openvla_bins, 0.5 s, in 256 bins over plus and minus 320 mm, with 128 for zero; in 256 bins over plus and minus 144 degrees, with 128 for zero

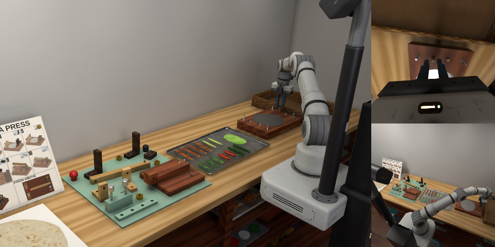R 523 -102 2296, -4 92 39, 82 25 -51, 21. Base. Camera 890, 4 -92 -40

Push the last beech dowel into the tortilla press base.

128 128 128 128 128 128 0 128 128 128
